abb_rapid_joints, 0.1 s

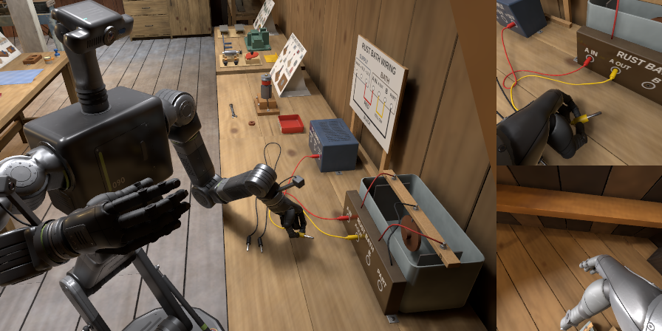R joints 51 83 -37 133 -34 -10 -160, 402 -179 523, 25 96 9, 86 -26 43, 96, tips 15 -12 123, 21 106 124, 4 106 125, -13 107 122, -28 104 102. L joints 4 12 -5 125 -9 -107 108, 406 273 57, 49 -31 -82, 2 -93 37, 1, tips 18 -35 106, 19 -57 108, 7 -45 63, -10 -43 56, -22 -42 51. Torso joints 357. Base. Camera 767 -456 840, -50 67 -55, 82 58 -3
T_ROB_R: MoveAbsJ [51.1,83.2,-37.5,133.3,-33.8,-10.5,-160.2], vmax, fine, tool0;
T_ROB_R: g_MoveTo 96.0;
T_ROB_R: Set_thumb [15.0,-12.0,123.1];
T_ROB_R: Set_index [21.1,105.6,124.2];
T_ROB_R: Set_middle [4.0,106.3,125.3];
T_ROB_R: Set_ring [-12.5,106.7,121.6];
T_ROB_R: Set_little [-28.1,104.4,102.2];
T_ROB_L: MoveAbsJ [4.5,11.9,-4.9,125.2,-8.8,-107.3,108.1], vmax, fine, tool0;
T_ROB_L: g_MoveTo 1.2;
T_ROB_L: Set_thumb [17.5,-34.5,105.8];
T_ROB_L: Set_index [19.1,-56.7,107.9];
T_ROB_L: Set_middle [6.6,-44.7,62.6];
T_ROB_L: Set_ring [-10.3,-43.2,55.6];
T_ROB_L: Set_little [-22.0,-42.2,50.9];
Set_torso [357.2];
Set_base [0.0,0.0,0.0];

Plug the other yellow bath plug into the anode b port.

T_ROB_R: MoveAbsJ [51.1,83.1,-37.4,133.3,-33.9,-10.4,-160.1], vmax, fine, tool0;
T_ROB_L: MoveAbsJ [13.0,10.6,-10.6,116.7,-10.1,-112.0,120.5], vmax, fine, tool0;
T_ROB_L: g_MoveTo 0.0;
T_ROB_L: Set_thumb [19.5,-43.5,101.8];
T_ROB_L: Set_index [19.5,-48.7,103.9];
T_ROB_L: Set_middle [6.6,-45.7,61.6];
T_ROB_L: Set_ring [-10.6,-42.7,55.9];
T_ROB_L: Set_little [-22.0,-42.2,49.9];
